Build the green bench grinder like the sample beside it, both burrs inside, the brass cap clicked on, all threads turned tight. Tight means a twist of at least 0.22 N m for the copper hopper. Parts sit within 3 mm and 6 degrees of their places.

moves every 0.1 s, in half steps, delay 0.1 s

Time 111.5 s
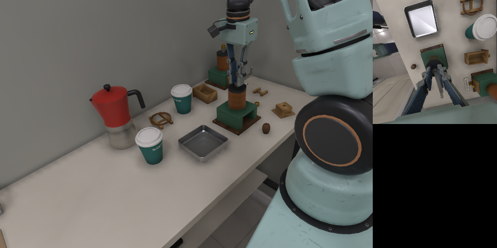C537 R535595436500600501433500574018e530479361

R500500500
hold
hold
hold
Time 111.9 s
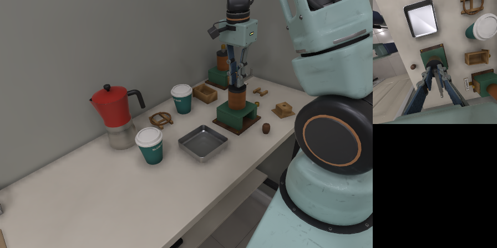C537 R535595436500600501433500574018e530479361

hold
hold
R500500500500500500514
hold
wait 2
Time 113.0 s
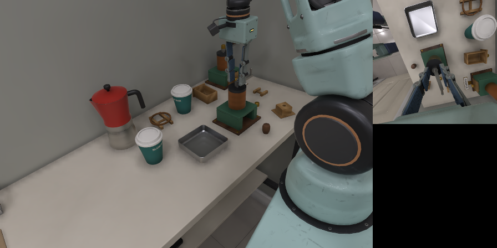C537 R535589436500600501433499574032e532478358

R538438533498504499500
R561462554498508499500
R576494565500510500500
R578534566499512502500
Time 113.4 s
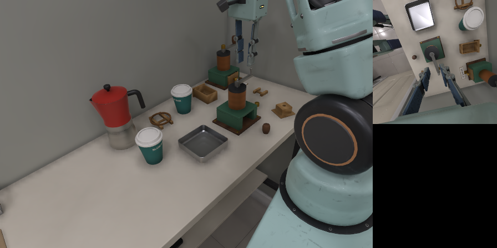C537 R547581446501600500437500577032e535480365

R571566561500512500500
R549598544500510500500
R527618527502510501500
R513620512502510499500
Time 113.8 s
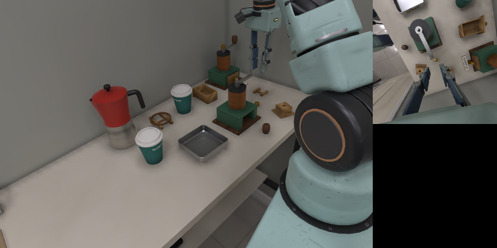C537 R559600457500600499443500582032e537492381

R502610501502508499500
R497584497
R498556499502502501500
R500530500
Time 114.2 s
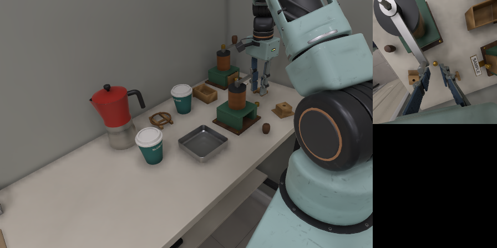C537 R559619457500600500447500585032e536500388

hold
hold
hold
hold
R498514501
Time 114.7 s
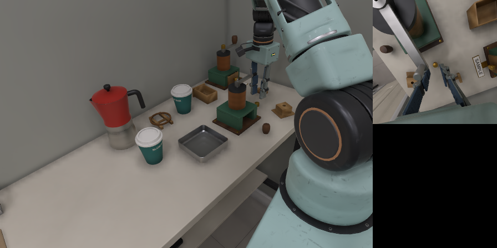C537 R559620457500600500447500585032e536500389

R498528501
R498538501
R500538500
R500532500
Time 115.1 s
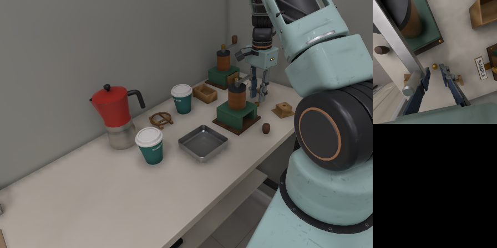C537 R558627457500600500447500585032e536504392

R500522500
R500512500
hold
hold
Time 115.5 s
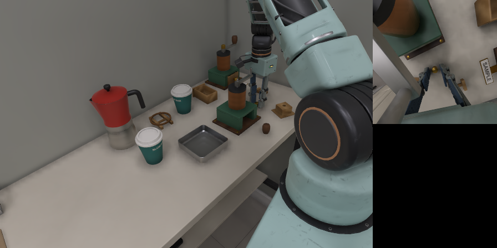C537 R558631457500600500447500585032e536506393

hold
hold
R500500500500500500468
hold
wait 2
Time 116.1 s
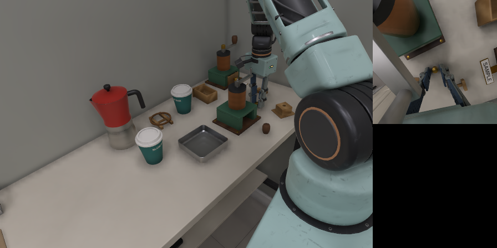C537 R558631457500600500447500585018e536505393

hold
hold
R500484500500498500500
R499458502500496500500
